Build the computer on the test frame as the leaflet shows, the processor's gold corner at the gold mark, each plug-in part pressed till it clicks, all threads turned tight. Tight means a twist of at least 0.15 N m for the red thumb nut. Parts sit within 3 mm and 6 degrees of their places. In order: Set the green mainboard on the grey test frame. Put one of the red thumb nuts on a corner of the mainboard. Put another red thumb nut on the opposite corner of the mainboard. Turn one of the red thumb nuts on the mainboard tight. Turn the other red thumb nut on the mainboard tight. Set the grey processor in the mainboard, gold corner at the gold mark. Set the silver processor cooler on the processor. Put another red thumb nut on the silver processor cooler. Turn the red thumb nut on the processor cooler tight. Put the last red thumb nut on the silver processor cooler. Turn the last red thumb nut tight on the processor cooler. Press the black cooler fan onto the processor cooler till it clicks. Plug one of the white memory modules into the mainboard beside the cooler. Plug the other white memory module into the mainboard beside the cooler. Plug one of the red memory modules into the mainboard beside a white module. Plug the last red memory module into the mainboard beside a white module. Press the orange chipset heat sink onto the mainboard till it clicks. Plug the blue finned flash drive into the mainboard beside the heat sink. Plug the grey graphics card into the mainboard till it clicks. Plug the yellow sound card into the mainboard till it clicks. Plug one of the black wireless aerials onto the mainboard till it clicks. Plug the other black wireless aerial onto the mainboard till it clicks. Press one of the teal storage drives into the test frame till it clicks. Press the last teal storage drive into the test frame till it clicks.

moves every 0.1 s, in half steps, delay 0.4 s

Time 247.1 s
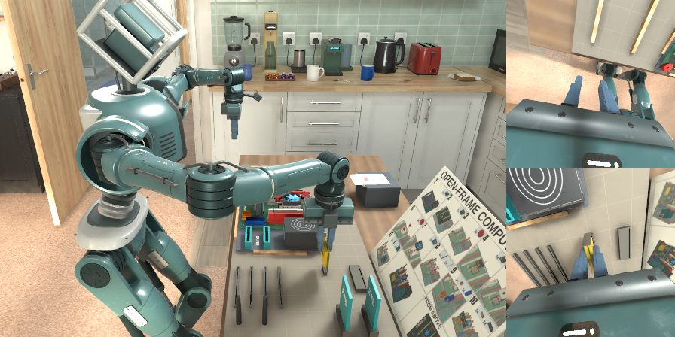C525 R546646457499600499600501500011e486584413 L487630602500600500499500400031e436589654

R435488602
R435488602e527480549
R434488600e527476558
R434490600
R435490602
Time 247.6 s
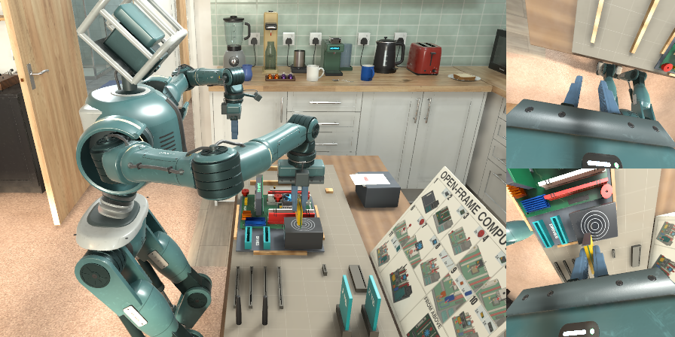C525 R531633481499600499600501500011e489578419 L487630602500600500499500400031e436589654

R436490599
R440498594
R446512584501502502500
R454530571
R465546553
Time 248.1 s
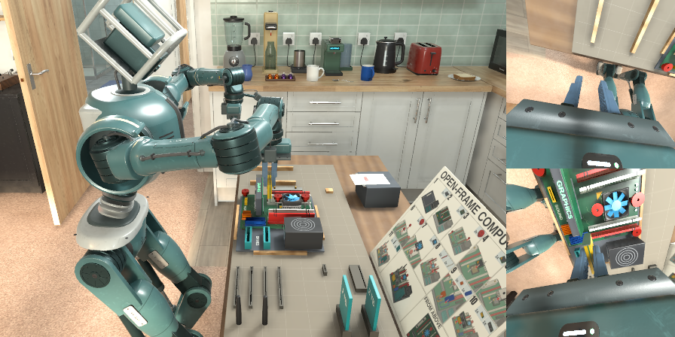C525 R513630509500600499600500500011e497572436 L487630602500600500499500400031e436588654

R478554535
R486554521
R494546510e503514514
R497538504e502510508
R498526501e502510504
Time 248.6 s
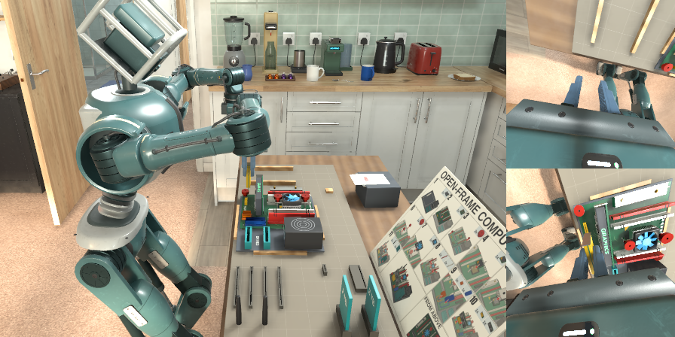C525 R499636530499600499600501499011e502573456 L487630602500600500499500400031e436588654

R500516500e501510506
R502508499
hold
R500500500
hold
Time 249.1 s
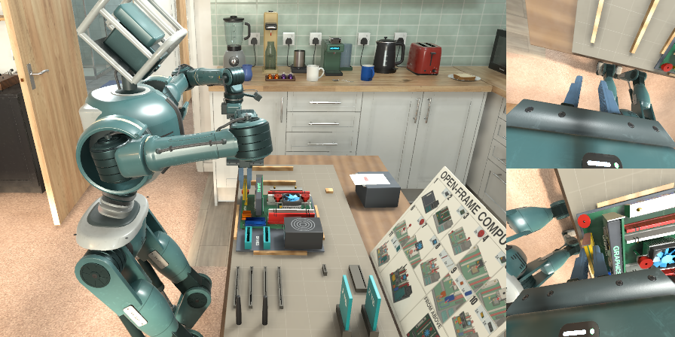C525 R497647534499600499600501499011e504578460 L487630602500600500499500400031e436588654

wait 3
R500502500
R500506500497500499500
R499510498
R499512498
R501510497
R501506497
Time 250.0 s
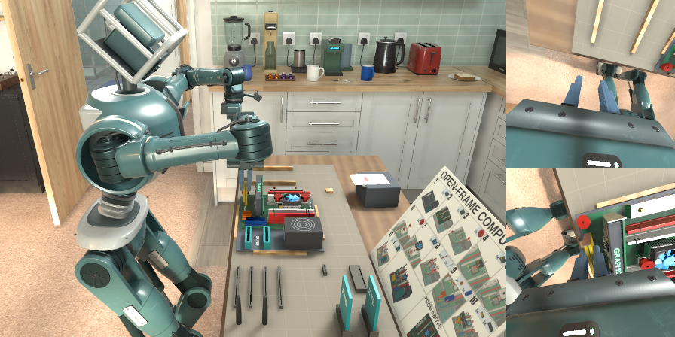C525 R497649534499600499600501499011e504579460 L487630602500600500499500400031e436588654

R501506497
R501508502
hold
R500508500
R500512500
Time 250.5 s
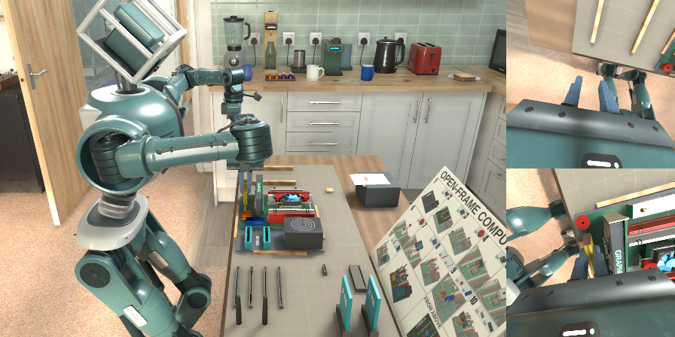C525 R497650533499600498600501499011e504580461 L487630602500600500499500400031e436588655

R500516500
R500520500
R502526499
R501528497
R499532498
R500534500
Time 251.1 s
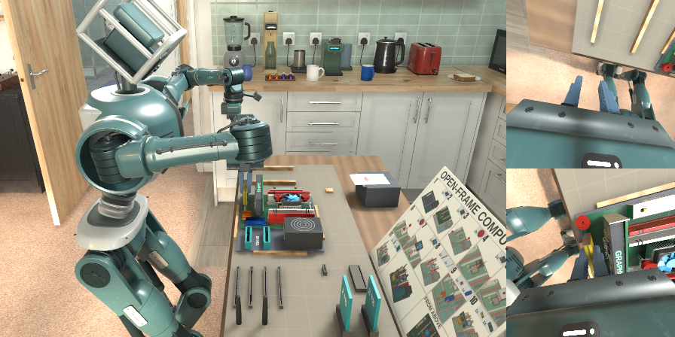C525 R497651534499600498600500499011e504580461 L486630602500600500499500400031e436588654

R500536500
R500540500
R503502501
hold
hold
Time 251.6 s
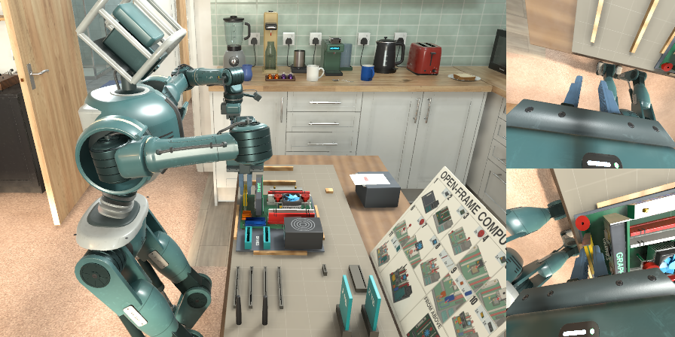C525 R497652533500600499600500499011e504581461 L486630601500600500499500400031e436588654

hold
hold
hold
R500498500
R500496500
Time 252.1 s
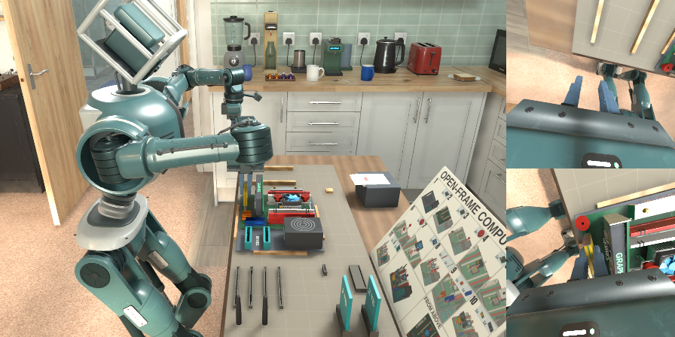C525 R497652534499600498600501499011e504581461 L486630602500600500499500400031e436589655

hold
hold
R500500500
hold
hold
L500502500
R500500500500500500510
R500500500500500500508
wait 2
R499490498
R500464496
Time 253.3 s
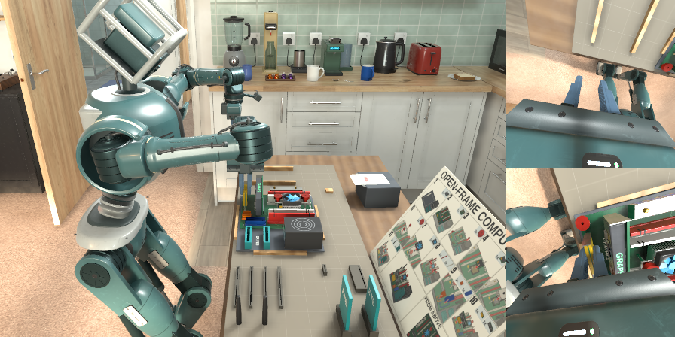C525 R497652534499600498600501499011e504581461 L487630602500600500499500400031e436588654

R500444479
R501440443
R500448409500500500508
R500468388
R498486380
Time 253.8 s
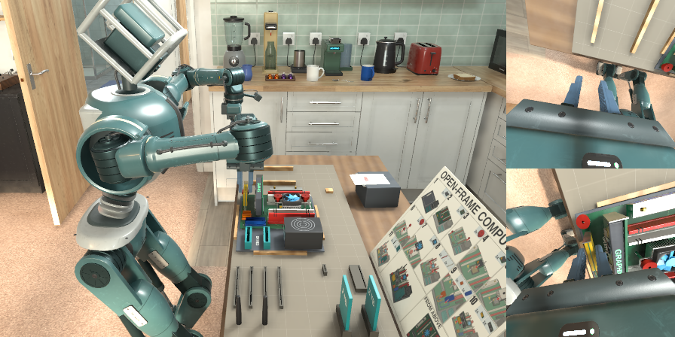C525 R497648533499600498600501499019e504579460 L487630602500600500499500400031e436589655

R499492377
R500496379
R501498376e427506387
R499498377
R498496380
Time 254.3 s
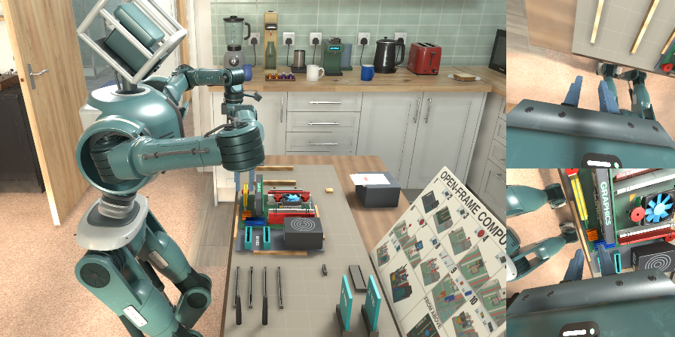C525 R497637508500600499600500499027e497574434 L487630602500600500499500400031e436589654

R501496376
R502496378500500500500
R501496376
R499496377
R499498382
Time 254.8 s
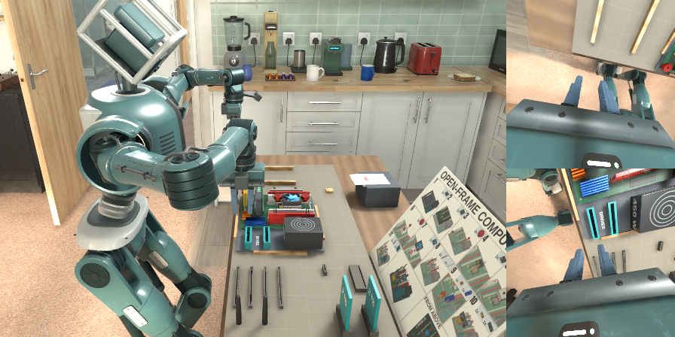C525 R497635472499600499600501499027e469579399 L487630602500600500499500400031e436589655

R500498388
R502500394
R501506406
R501514418
R502522433
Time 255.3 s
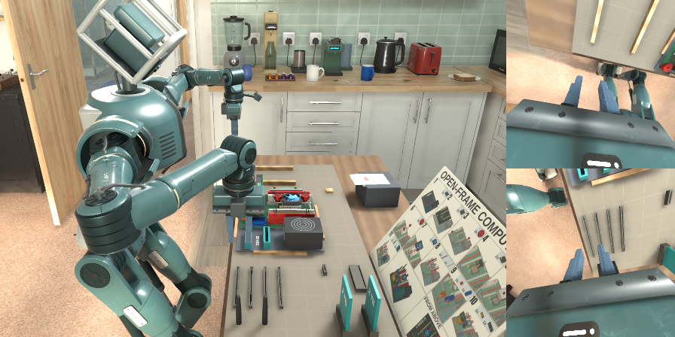C525 R496634442499600500600501499027e445586387 L487630602500600500499500400031e436589655

R500528450
R500532470
R500530484
R501522493
R501514497
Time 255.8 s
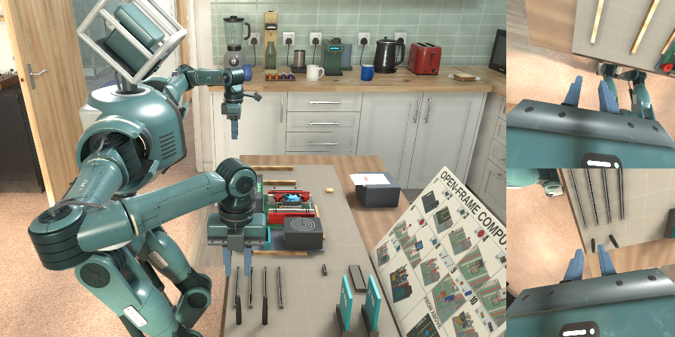C525 R496637418499600500600501499027e429591385 L487630602500600500499500400031e436589655

R500508500
hold
hold
hold
hold
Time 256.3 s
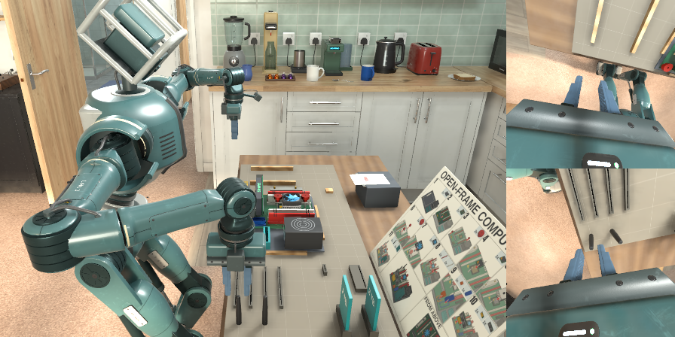C525 R496644413499600499600501499027e427591385 L487630602500600500499500400031e436589654

R502514499
R502530499
R500546500
R500556500
R500554500
R500542500
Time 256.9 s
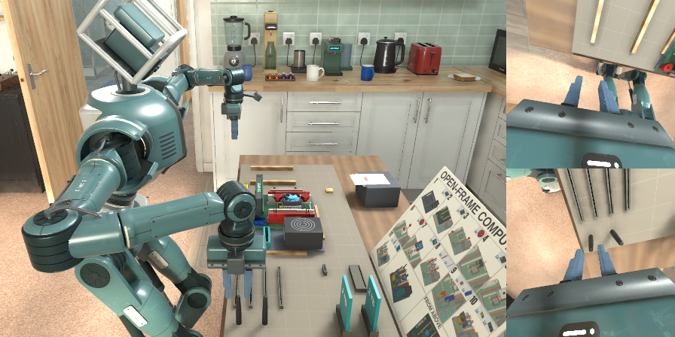C525 R496646413499600499600501499027e427591385 L487630602500600500499500400031e436589654

R500528500
R500518500
hold
R500502500
R500500500500500500473
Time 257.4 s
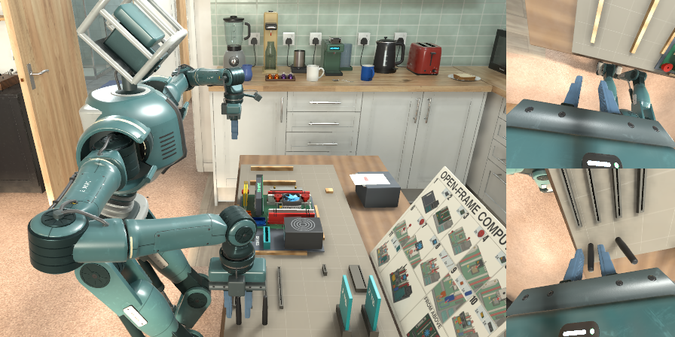C525 R496659413499600499600501499027e428592385 L487630602500600500499500400031e436589654

hold
hold
hold
hold
hold
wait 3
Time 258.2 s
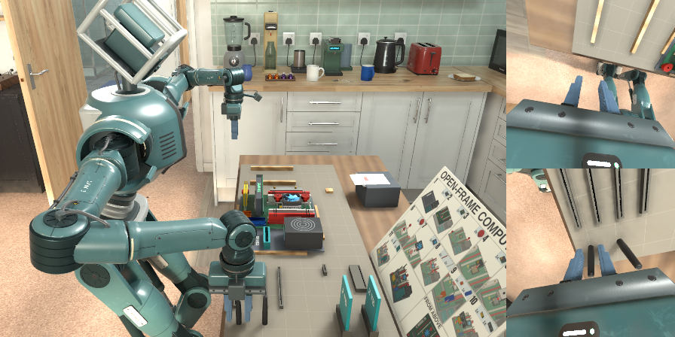C525 R496661413499600499600501499025e428592385 L487630602500600500499500400031e436589654

hold
R503474505
R504450516
R515442553502498499500
R527446588
R533462607
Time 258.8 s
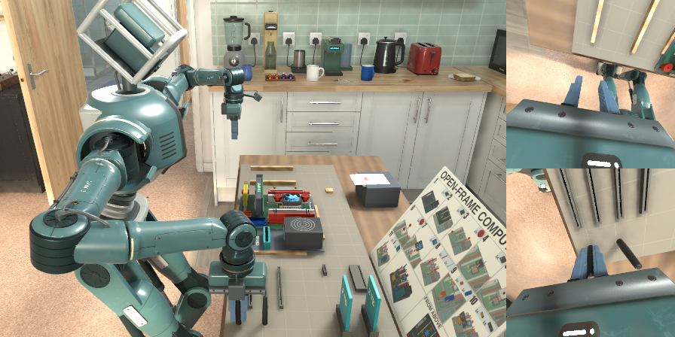C525 R496660413499600499600501499010e428592385 L487630602500600500499500400031e436589654

R536478617
R535486618e606482531
R535488618
R536488617
R534490616
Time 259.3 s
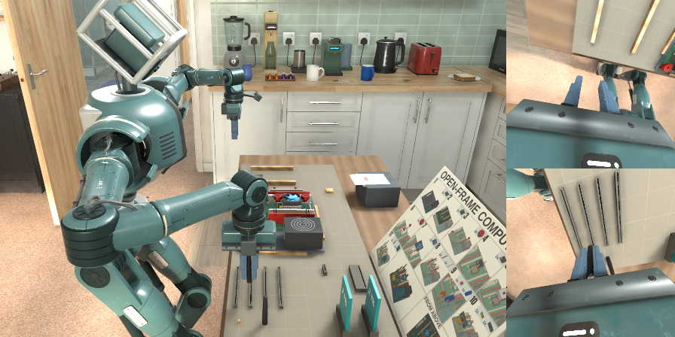C525 R503647433499600499600501500010e441590386 L487630602500600500499500400031e436589654

R535488618502498499500
R536488617e592484584
R536488617
R534488616
R534490616500498500500
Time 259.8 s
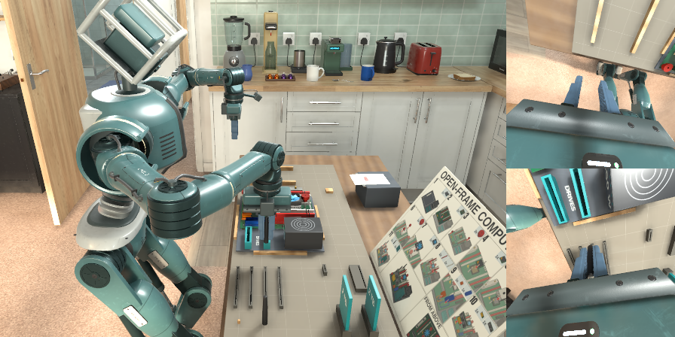C525 R513644466499600499600501500010e472586399 L487630602500600500499500400031e436589654

R535488618
R536488617
R536490617
R534490612
R532490605
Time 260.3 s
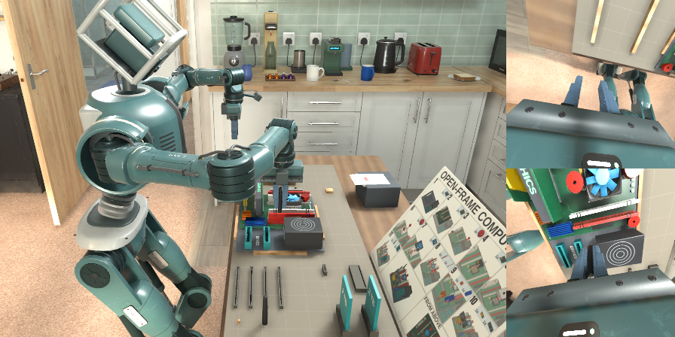C525 R523641498499600499600501501010e495583425 L487630602500600500499500400031e436589654

R530496593
R526504581
R523514567
R520522553
R515528535
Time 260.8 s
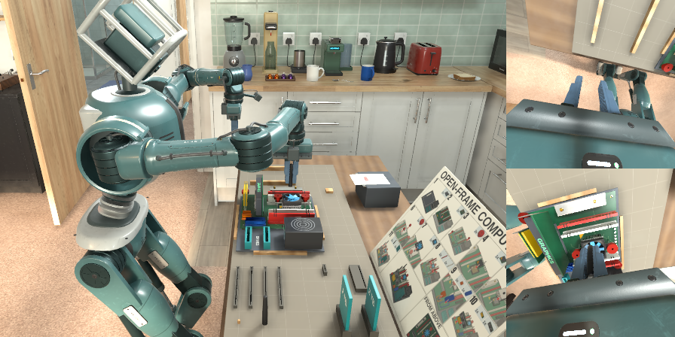C525 R532638529499600499600501501010e504583457 L487630602500600500499500400031e436589654

R509530520
R505526509
R503520501500498500500
R500510500
hold
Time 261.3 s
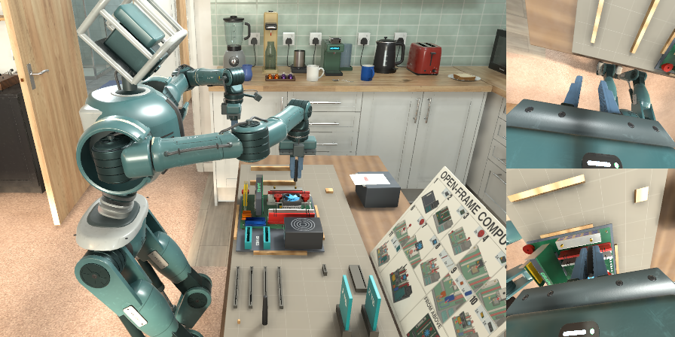C525 R537643544499600499600501501010e503586477 L487630602500600500499500400031e436589654

R500500500
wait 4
R500502500
R500506500
R500508500499500498500
R500510500
R500510500
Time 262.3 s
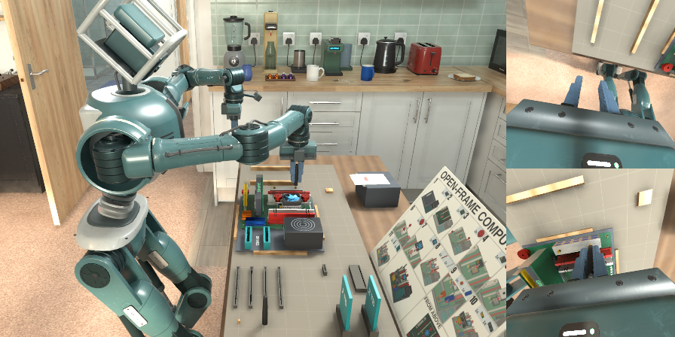C525 R537647545499600499600501502010e503588479 L487630602500600500499500400031e436589654

R500512500
R500514500
R500512500
R500516500
R500520500
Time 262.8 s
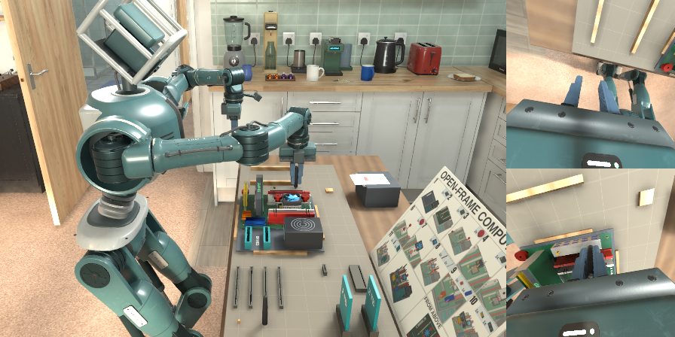C525 R537649545500600499600500502010e503589479 L487630602500600500499500400031e436589654

R500526500
R502530499
R502534499
R503502501
hold
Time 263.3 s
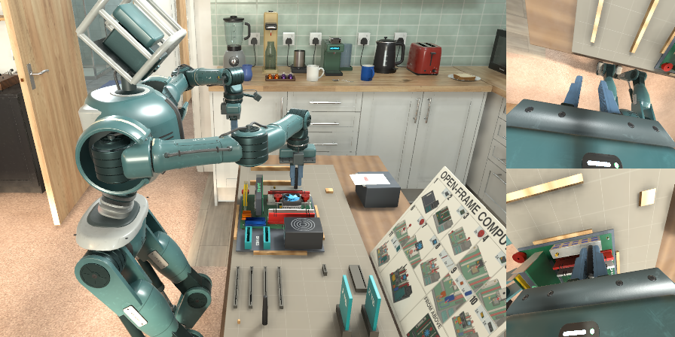C525 R537650545500600499600500502010e503590479 L486630601500600500499500400031e436589654

hold
hold
hold
hold
R502502499
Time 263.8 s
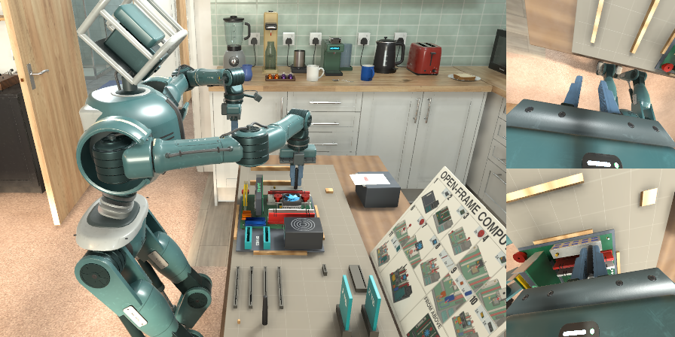C525 R537650545499600498600501502010e503590479 L487630602500600500499500400031e436589654

R502500499
R502498499
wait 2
R502496499500500500510
hold
R500498500
hold
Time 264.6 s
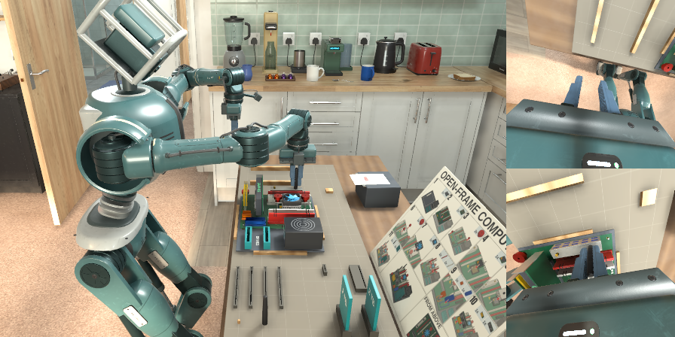C525 R537650545499600499600501502010e503590479 L487630602500600500499500400031e436589655

R498486501
R498458501
R500426496
R497400486
R489410456
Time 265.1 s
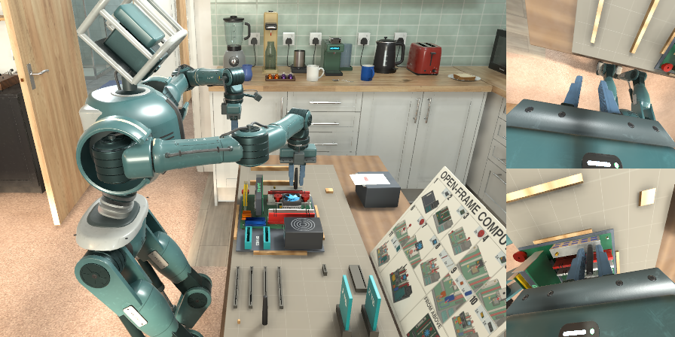C525 R538649545499600499600501502020e503590479 L487630602500600500499500400031e436589654

R482448412
R479482382500500500507
R477500374
R474508373
R475512375499502503500
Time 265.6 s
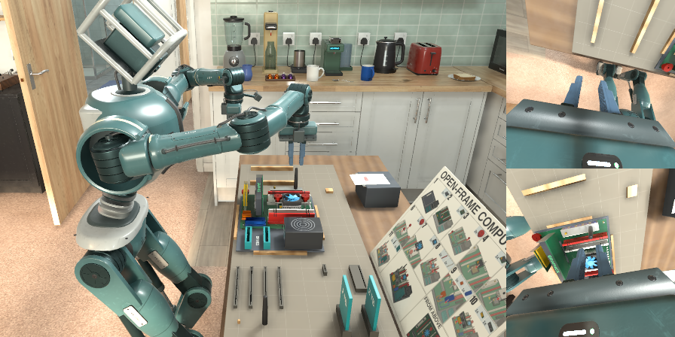C525 R536629538500600499600500502020e503579473 L487630602500600500499500400031e436589654

R475512370
R474512373
R474512373
R474512373
R475512375500502500500e422508403
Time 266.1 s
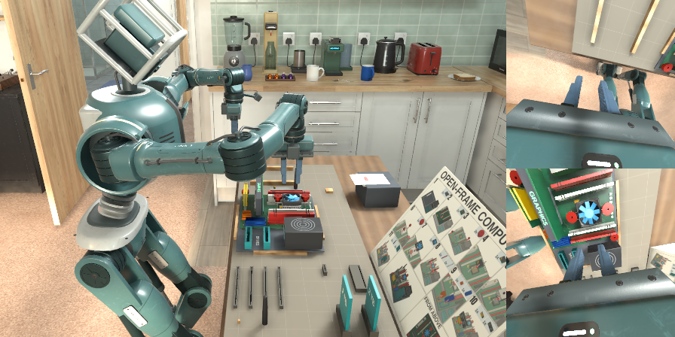C525 R529629503500600499600500502027e500579438 L487630602500600500499500400031e436589655

R475510375
R474508373
R475510375
R475510375
R477510383498502501500
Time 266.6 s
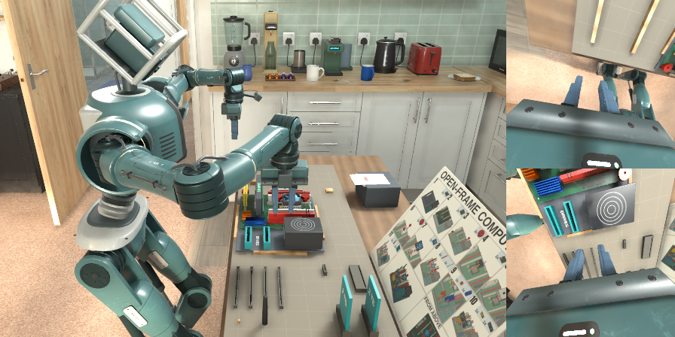C525 R522631468500600500600500501027e482582409 L487630602500600500499500400031e436589654

R478510389
R482512400
R484516416
R487522430
R491526446
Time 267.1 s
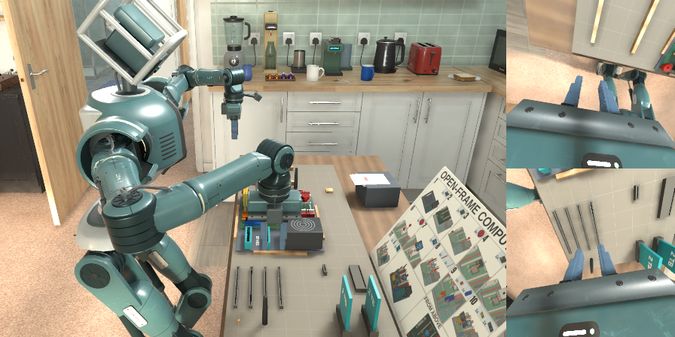C525 R514634435500600499600500500027e457587391 L487630602500600500499500400031e436589654

R493530463
R495528478
R498522492
R499514498
R500506500
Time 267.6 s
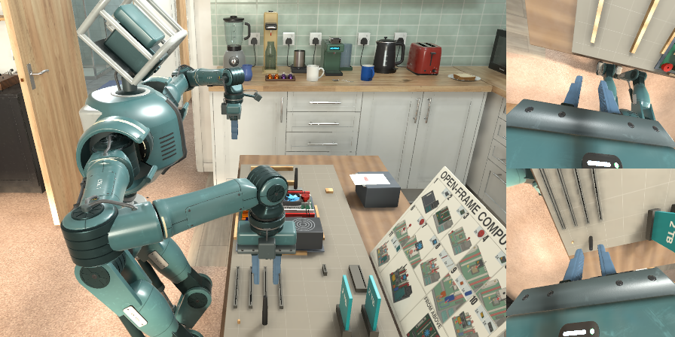C525 R511640415500600499600500500027e442590387 L487630602500600500499500400031e436589654

R500502500
hold
hold
hold
R501514502
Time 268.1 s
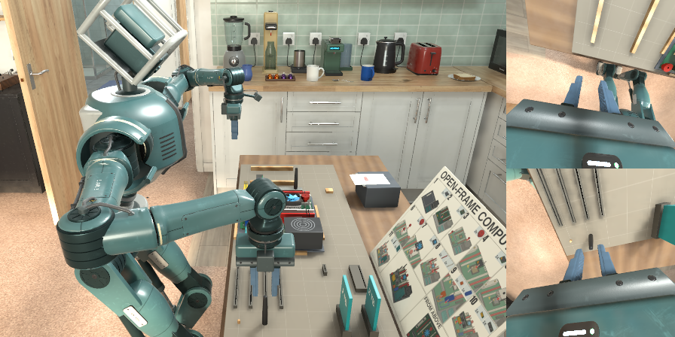C525 R510644413500600499600500500027e440591386 L487630602500600500499500400031e436589654

R501530502
R502546499
R502556499
R500554500
R500544500e504500498
R500530500e504496500
R500518500
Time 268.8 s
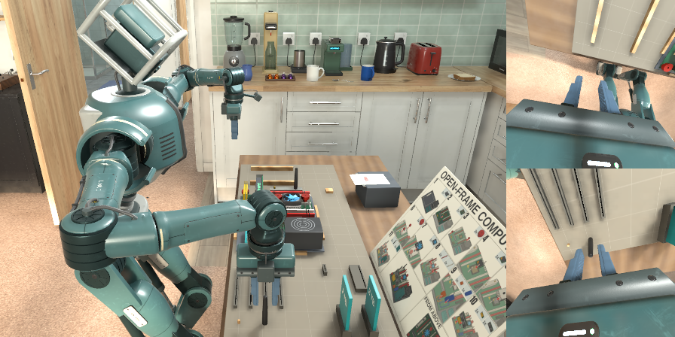C525 R510653413499600499600501500027e440592386 L487630602500600500499500400031e436589654

R500508500
hold
L500500500
R500500500500500500473
hold
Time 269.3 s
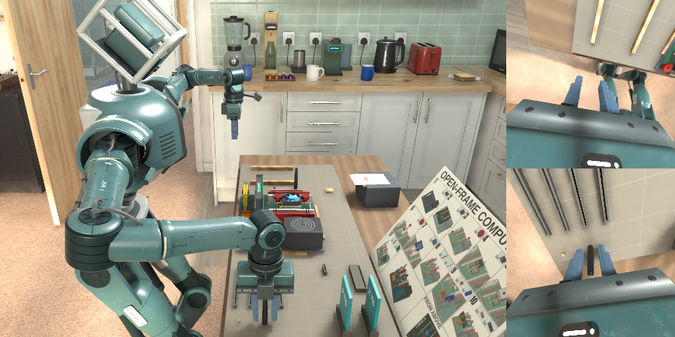C525 R510661413499600499600501500027e441592386 L487630602500600500499500400031e436588655

hold
hold
hold
hold
hold
hold
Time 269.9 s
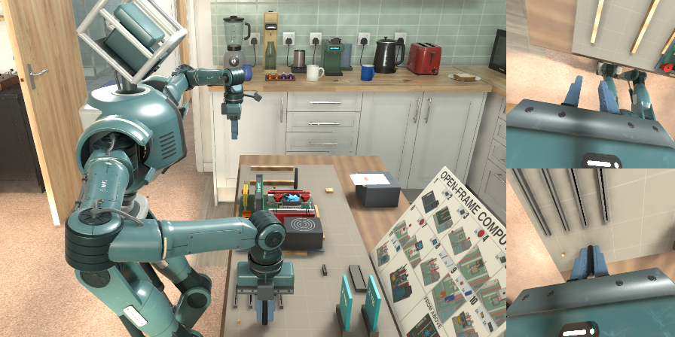C525 R510661413500600499600500500011e441592386 L487630602500600500499500400031e436588655

R501472506
R502444520
R504436562
R506446599
R508462619501500502500
R509476625e580488529
R510484627e586484537
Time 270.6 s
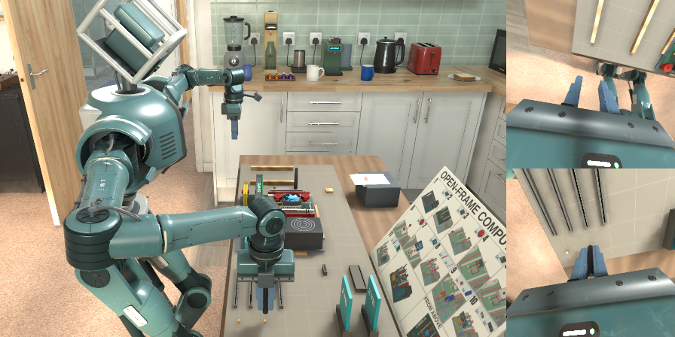C525 R510653417500600499600500500010e441591386 L487630602500600500499500400031e436588654

R509486629
R509486629
R509486629
R507486630
R509486629e584488587
